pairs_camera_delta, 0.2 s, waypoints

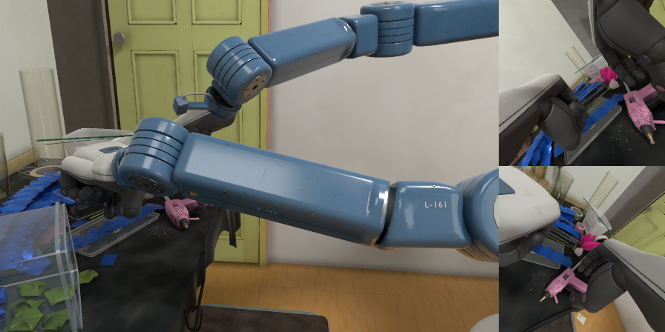R -116 50 873, 0 94 34, -68 -24 69, 58, tips 21 27 177, 30 106 178, 6 107 178, -18 107 173, -39 110 155. L -252 83 800, -31 73 61, 59 65 -48, 0, tips 29 -63 114, 24 -68 177, 9 -62 106, -14 -57 94, -31 -55 85. Camera 1139, 0 -94 -33

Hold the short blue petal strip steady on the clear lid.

R: position x=+0 y=+4 z=+1 thumb thumb_x=+0 thumb_y=+0 thumb_z=+0 index index_x=+0 index_y=+0 index_z=+0 middle middle_x=+0 middle_y=+0 middle_z=+0 ring ring_x=+0 ring_y=+0 ring_z=+0 little little_x=+0 little_y=+0 little_z=+0 | L: position x=+0 y=+0 z=+0 thumb thumb_x=+1 thumb_y=+0 thumb_z=+0 index index_x=+0 index_y=+0 index_z=+0 middle middle_x=+0 middle_y=+0 middle_z=+0 ring ring_x=+0 ring_y=+0 ring_z=+0 little little_x=-1 little_y=+0 little_z=+1
